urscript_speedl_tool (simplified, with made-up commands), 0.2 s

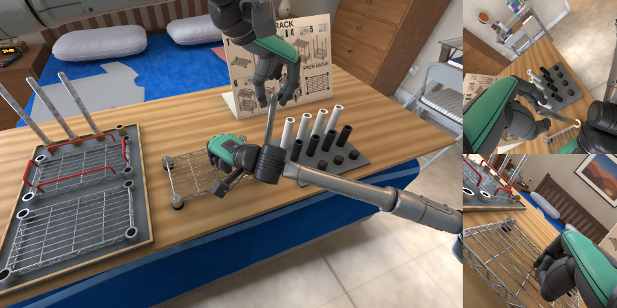R -53 451 390, -25 92 31, -59 -40 70, 0, tips 21 44 80, 17 51 125, 6 44 74, -10 40 66, -22 38 60. L 78 238 371, -1 100 1, -92 -1 -39, 23, tips 15 -28 124, 24 -66 126, 6 -65 125, -10 -40 61, -22 -40 55. Base. Head 6 39. Camera 685, -1 73 68, 100 1 0

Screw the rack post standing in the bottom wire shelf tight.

right: speedl(in_tool([0.000, 0.000, 0.000, 0.00, 0.00, 0.00]), a=5)
right: rq_move(255)
right: set_thumb([0.000, 0.000, 0.000])
right: set_index([0.000, 0.000, 0.000])
right: set_middle([0.000, 0.000, 0.000])
right: set_ring([0.000, 0.000, 0.000])
right: set_little([0.000, 0.000, 0.000])
left: speedl(in_tool([0.004, 0.005, 0.003, -0.06, 0.02, -1.84]), a=5)
left: rq_move(196)
left: set_thumb([0.000, 0.000, 0.000])
left: set_index([0.000, 0.000, 0.000])
left: set_middle([0.005, -0.004, 0.005])
left: set_ring([0.000, 0.003, 0.008])
left: set_little([-0.004, -0.002, 0.003])
set_base([0.000, 0.000, 0.00])
set_head([0.00, 0.00])
